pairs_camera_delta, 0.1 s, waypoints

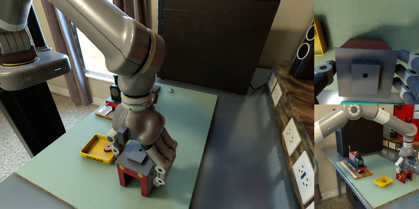R -44 144 428, -2 83 55, 91 24 -33, 105, tips 0 -65 176, 30 63 178, 0 63 178, -30 63 178. Base. Camera 456, 2 -83 -55

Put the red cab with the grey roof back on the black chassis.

position x=+0 y=+1 z=+1 rotation rx=+0.2 ry=+0.4 rz=-0.1 grip=+1 thumb thumb_x=+0 thumb_y=+0 thumb_z=+1 index index_x=+0 index_y=+0 index_z=+0 middle middle_x=+0 middle_y=+0 middle_z=+0 ring ring_x=+0 ring_y=+0 ring_z=+0 | base forward=+0 left=+0 turn_left=+0.0
